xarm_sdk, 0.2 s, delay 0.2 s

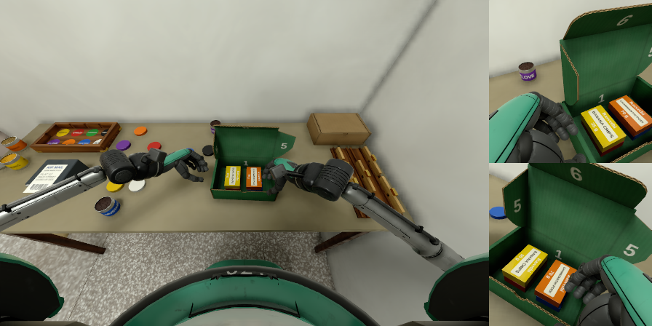R 362 -74 901, -5 36 -93, 100 8 -3, 41, tips 15 20 124, 21 76 125, 4 76 125, -13 74 122, -28 75 110. L 397 137 906, -10 -56 -82, -99 17 1, 25, tips 15 -27 123, 21 -66 125, 4 -68 125, -12 -70 122, -28 -72 109. Base. Head 0 49. Camera 108 1 1346, 60 0 -80, 0 -100 0
right.set_servo_cartesian([362.4, -74.0, 900.6, -178.4, -21.5, 94.0])
right.set_gripper_position(365)
right.move_thumb(14.9, 19.7, 124.3)
right.move_index(21.5, 76.0, 125.3)
right.move_middle(3.6, 75.9, 125.1)
right.move_ring(-12.8, 74.3, 121.7)
right.move_little(-28.1, 74.7, 109.9)
left.set_servo_cartesian([397.2, 137.1, 905.6, 179.6, -34.6, -99.3])
left.set_gripper_position(222)
left.move_thumb(15.4, -27.0, 123.2)
left.move_index(20.6, -66.3, 124.6)
left.move_middle(3.9, -67.8, 124.7)
left.move_ring(-12.2, -69.8, 121.8)
left.move_little(-27.6, -72.4, 109.5)
base.move(0.0, 0.0, 0.0)
head.move(0.0, 48.9)

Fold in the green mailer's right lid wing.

right.set_servo_cartesian([374.9, -165.4, 914.7, -177.6, -33.1, 101.4])
right.set_gripper_position(702)
right.move_thumb(14.9, -0.2, 124.2)
right.move_index(21.0, 94.4, 125.4)
right.move_middle(3.6, 94.8, 125.1)
right.move_ring(-12.8, 94.3, 122.0)
right.move_little(-27.2, 94.7, 106.9)
left.set_servo_cartesian([367.9, 73.2, 899.6, 180.0, -21.3, -94.3])
left.set_gripper_position(265)
left.move_thumb(14.5, -24.5, 124.9)
left.move_index(20.6, -69.6, 125.5)
left.move_middle(3.9, -69.3, 125.6)
left.move_ring(-12.2, -69.4, 121.8)
left.move_little(-27.6, -72.0, 109.5)
base.move(0.0, -0.2, 0.0)
head.move(-0.2, 48.9)
